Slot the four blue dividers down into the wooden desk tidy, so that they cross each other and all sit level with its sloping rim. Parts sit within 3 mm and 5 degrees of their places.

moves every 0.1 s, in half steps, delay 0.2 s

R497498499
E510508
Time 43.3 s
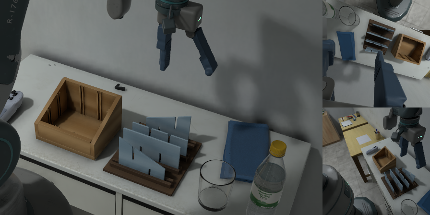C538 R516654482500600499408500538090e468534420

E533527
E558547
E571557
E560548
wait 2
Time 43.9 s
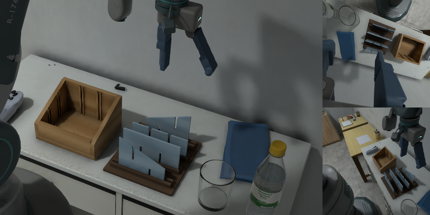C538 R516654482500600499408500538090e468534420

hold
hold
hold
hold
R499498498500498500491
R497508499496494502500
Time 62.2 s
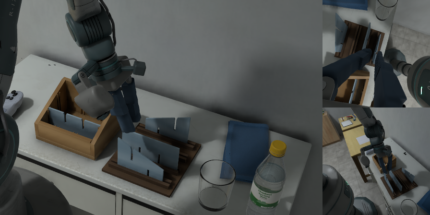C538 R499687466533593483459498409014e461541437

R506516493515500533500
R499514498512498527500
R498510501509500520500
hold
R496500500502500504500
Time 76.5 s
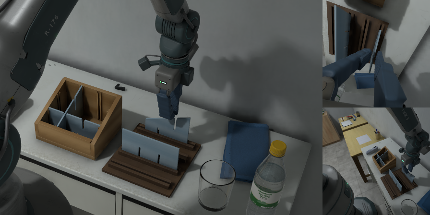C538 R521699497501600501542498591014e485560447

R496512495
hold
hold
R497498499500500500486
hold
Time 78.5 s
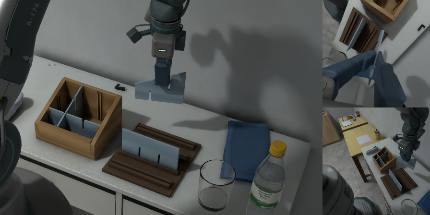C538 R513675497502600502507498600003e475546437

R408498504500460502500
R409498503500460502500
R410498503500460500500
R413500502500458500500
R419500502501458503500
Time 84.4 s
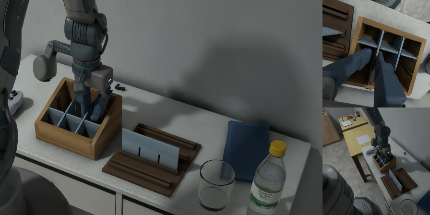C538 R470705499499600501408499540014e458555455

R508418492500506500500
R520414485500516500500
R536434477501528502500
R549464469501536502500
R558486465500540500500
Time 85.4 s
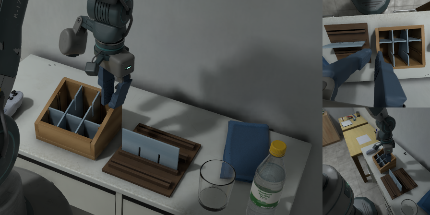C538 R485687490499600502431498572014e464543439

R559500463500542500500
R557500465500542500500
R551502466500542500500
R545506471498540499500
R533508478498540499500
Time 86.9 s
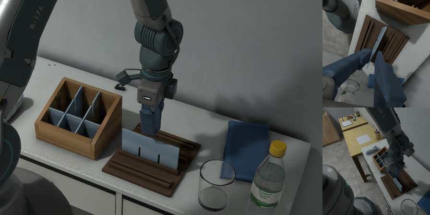C538 R510692475500600501532499595014e479546434

hold
R497498499499500498500
hold
hold
hold
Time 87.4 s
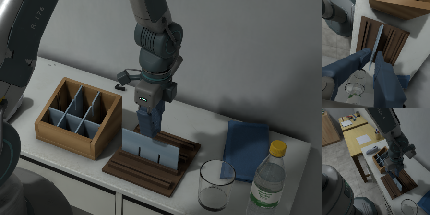C538 R510693475501600502542498591014e479547435

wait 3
R496498500
hold
hold
R499496498
hold
R499506498
R498524501498500501500
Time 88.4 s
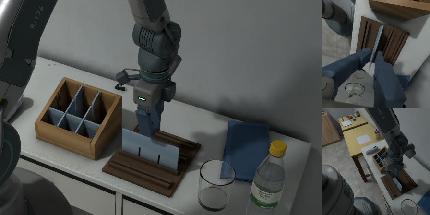C538 R509693475501600502542498591014e479547435

R498538501
R497542499
R497536497
R496526495
R496516495
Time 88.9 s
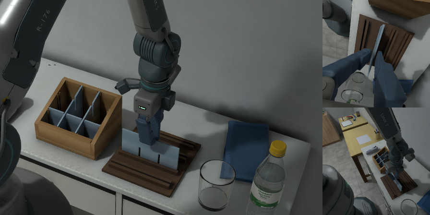C538 R509701475501600501542499591014e482551439

hold
hold
hold
R500498500500500500486
hold
hold
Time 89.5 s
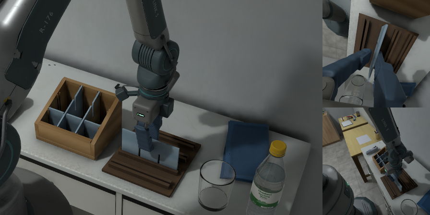C538 R509704474501600501542499591014e483553441

R497498497
hold
hold
hold
hold
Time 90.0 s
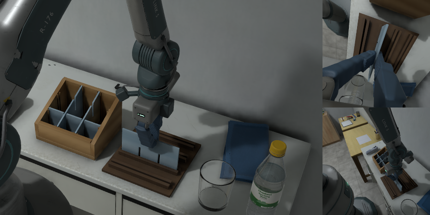C538 R509704474501600501542499591003e483553441

R499474498
R499448498
R497414499
R496396500
R486388508
R473396517
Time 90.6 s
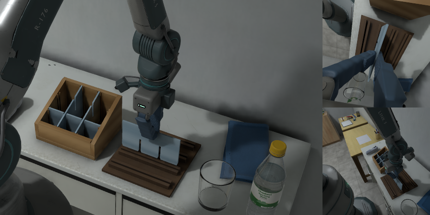C538 R509695474501600501542499591003e480548436

R446426536500498500500
R421458553
R406484564
R403494567
R404498565
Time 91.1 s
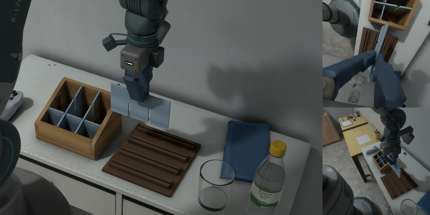C538 R500674481501600501541499591003e466537428

R404500565503500503500
R406502564
R410506560
R431512546
R456518528503498501500
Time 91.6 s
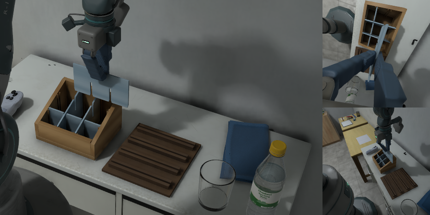C538 R476674498501600501541498591003e456539435

R482514513
hold
hold
hold
hold
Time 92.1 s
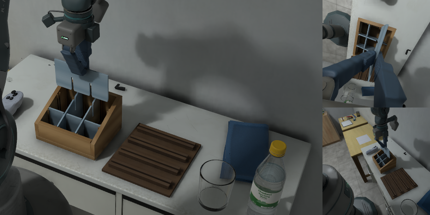C538 R466677506501600502540497592003e451542441

hold
R501498497
R503498497
hold
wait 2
R499508498498500501500
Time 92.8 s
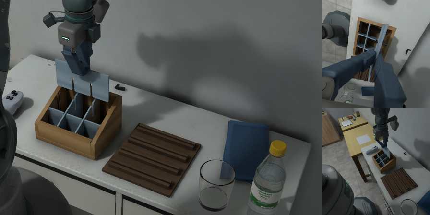C538 R466677505501600502540497592003e452542441

R501520497496500502500
R502526499
R502524499
R501522497
R500522496
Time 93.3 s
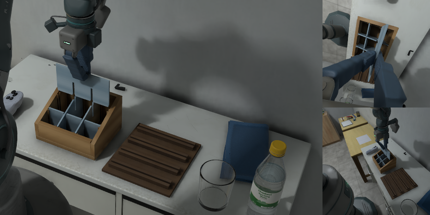C538 R467681505500600500540499592003e453544444

R499530498
R499538498
R502540499
R502540499
R501540497
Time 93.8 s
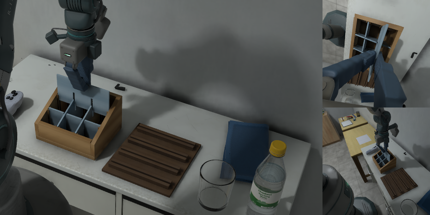C538 R466690505500600501540499592003e454548448

R501542497
R501536497
R502532499
R502522499
R502514499
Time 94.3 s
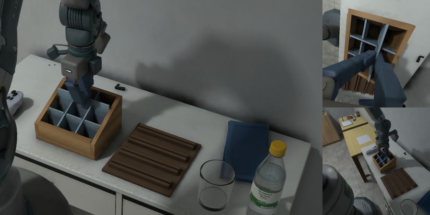C538 R466699505500600501540499592003e455554454

R502506499
hold
hold
R501498497
hold
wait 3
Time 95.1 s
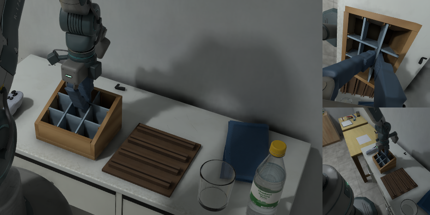C538 R466703505500600501540499591003e455556456

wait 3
R501498497500500500510
R501498497500500500507
hold
hold
R499492498
R501474502
R502452504
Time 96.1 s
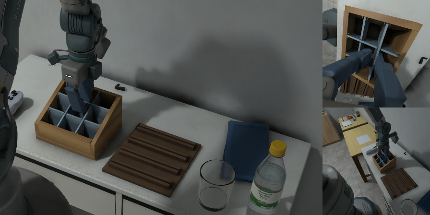C538 R467703505500600501540499591013e455556456

R504422500
R507404490
R520402471
R537416451
R554438433
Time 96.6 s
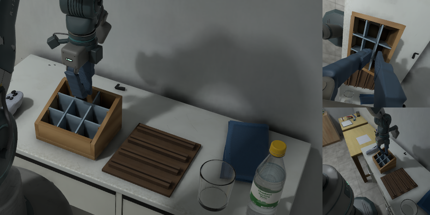C538 R467689505500600501540499591013e454548448

R556458428
R545476439
R532486458
R516494478
hold
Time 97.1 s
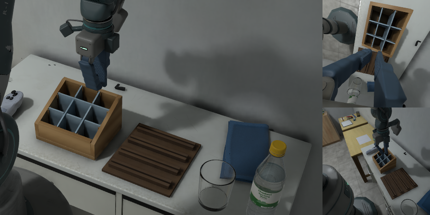C538 R478675491500600501541499591013e457537432

hold
hold
hold
hold
R497498499
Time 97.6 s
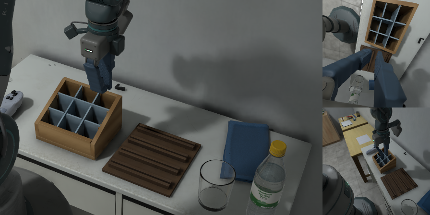C538 R480674488500600501540499591013e458537431

hold
hold
hold
hold
hold
hold
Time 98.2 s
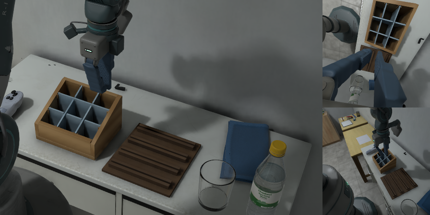C538 R480674489500600501540499591013e458537431

hold
hold
hold
hold
hold
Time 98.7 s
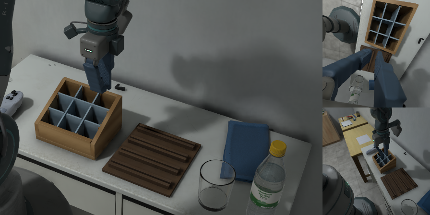C538 R480674488500600501540499591013e458537431

done
